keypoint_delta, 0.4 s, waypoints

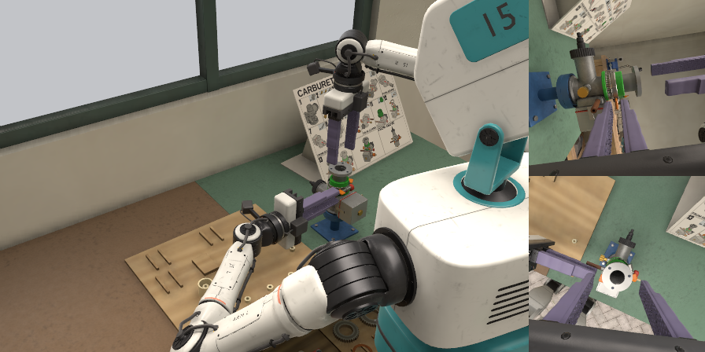R 187 673 1126, 0 100 0, 59 0 81, 74. L 166 765 1068, 77 0 64, 0 -100 0, 14. Base. Camera 914, 0 55 83, 100 -1 0

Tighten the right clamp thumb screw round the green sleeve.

R502543500500500499499500500 L500500500500500500500500500 B500500500
